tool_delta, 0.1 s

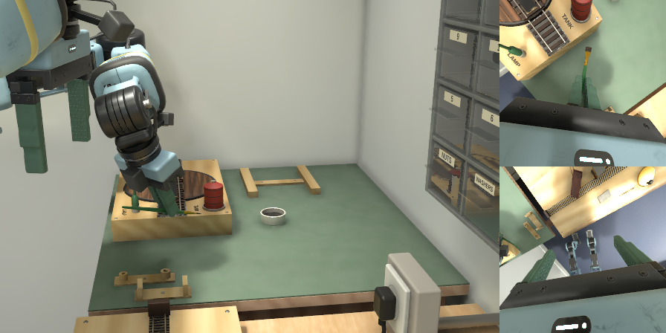R -212 197 682, 0 100 0, -13 0 -99, 110. L -145 419 1049, 27 91 32, 76 0 -65, 6. Base. Camera 1316, 0 31 95, 100 0 0

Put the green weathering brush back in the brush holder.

R500500500 L479518502492509515494 B500500500
